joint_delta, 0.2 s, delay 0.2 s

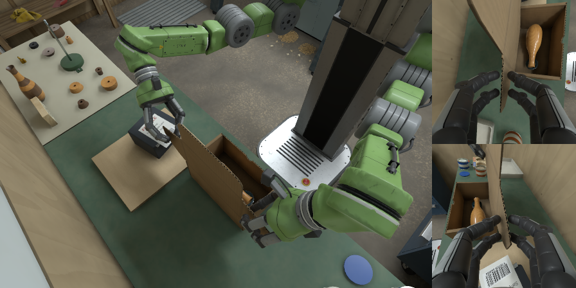R joints 12 30 55 25 96 -118 49, 691 -111 1035, 25 79 -56, 97 -21 15, 11, tips 18 -12 146, 18 15 146, -18 13 147, -18 -13 147. L joints 11 41 44 40 88 -146 66, 688 194 1056, 25 -42 -87, -97 -12 -22, 12, tips 18 13 146, 18 -15 146, -18 -15 146, -18 15 146. Torso joints 645. Base. Camera 828 266 1610, -31 -41 -86, -75 66 -5

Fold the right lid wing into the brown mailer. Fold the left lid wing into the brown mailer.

R493362629550436560570490t500506500i500494500m500493500r500508500 L488463537526491473644488t500493500i500506500m500506500r500495500 T498 B500500500
